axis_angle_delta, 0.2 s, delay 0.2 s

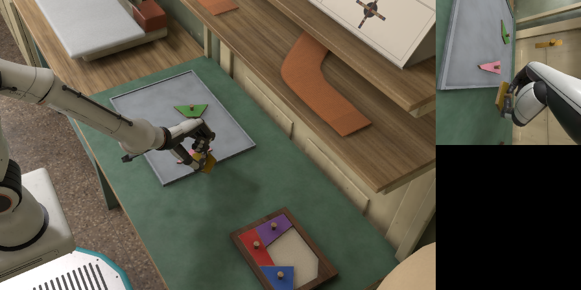R 626 -64 878, 51 -42 -75, 64 77 1, 2, tips 24 48 154, 26 80 157, 9 62 101, -14 57 90, -31 56 82. Camera 197 -930 1980, 32 60 -73, 88 -47 0

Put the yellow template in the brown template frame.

position: 1.8 -9.5 -0.1; rotation: 0.03 0.00 1.00 4.1; gripper: 0.1; thumb: 0.0 0.2 -0.1; index: 0.0 -0.1 -0.1; middle: 0.0 0.0 0.0; ring: 0.0 0.0 0.0; little: 0.0 0.0 0.0
